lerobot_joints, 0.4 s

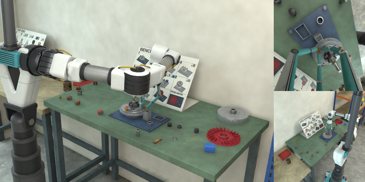R joints 66 84 -62 94 -80 92 79, 432 -438 70, -6 21 -97, -34 91 22, 17, tips 0 -15 200, 13 7 199, -13 8 199. Torso joints 319. Base. Camera -922 -1222 791, 79 49 -38, 53 -85 1
{"j1.pos": 65.8, "j2.pos": 84.5, "j3.pos": -62.0, "j4.pos": 94.4, "j5.pos": -80.1, "j6.pos": 92.2, "j7.pos": 79.1, "grip.pos": 10, "thumb_x.pos": 0.0, "thumb_y.pos": -14.5, "thumb_z.pos": 199.6, "index_x.pos": 13.4, "index_y.pos": 6.8, "index_z.pos": 199.4, "middle_x.pos": -12.9, "middle_y.pos": 7.8, "middle_z.pos": 199.5, "t1.pos": 319.5, "forward.pos": 0.0, "left.pos": 0.0, "turn_left.pos": 0.0}

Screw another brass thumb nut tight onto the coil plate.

{"j1.pos": 64.1, "j2.pos": 84.3, "j3.pos": -60.4, "j4.pos": 94.2, "j5.pos": -80.2, "j6.pos": 92.2, "j7.pos": 33.7, "grip.pos": 9, "thumb_x.pos": 0.0, "thumb_y.pos": -14.3, "thumb_z.pos": 199.8, "index_x.pos": 13.6, "index_y.pos": 6.6, "index_z.pos": 199.4, "middle_x.pos": -13.1, "middle_y.pos": 7.6, "middle_z.pos": 199.7, "t1.pos": 319.5, "forward.pos": 0.0, "left.pos": 0.0, "turn_left.pos": 0.0}
